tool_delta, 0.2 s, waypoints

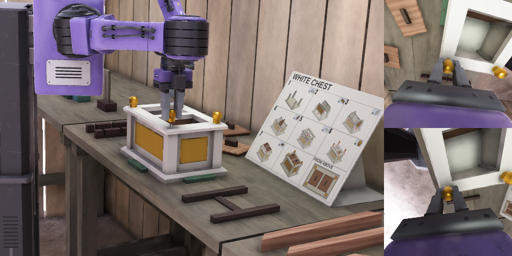R -36 411 1680, 0 100 0, 89 0 45, 26. L -30 411 1969, 0 100 0, -86 0 -51, 26. Base. Camera 1417, 1 26 97, 100 -5 0

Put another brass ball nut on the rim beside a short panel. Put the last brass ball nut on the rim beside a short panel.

R499499504500500500490 L500500504500500500490 B500500500
